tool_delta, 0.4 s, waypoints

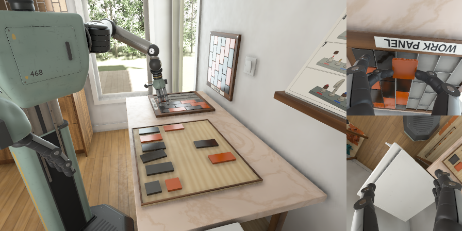R -239 230 213, 0 100 0, 50 0 87, 126, tips 0 -75 145, 23 74 147, 0 74 147, -23 74 147. L -75 469 1199, 14 99 1, -25 3 97, 42, tips 0 31 130, 23 -79 145, 0 -29 131, -23 -78 145. Base. Camera 520, 0 44 90, 100 0 0

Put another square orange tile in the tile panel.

R499500500500500500500 L500503502500500500485t500489496i500500500m500518492r500500500 B500500500
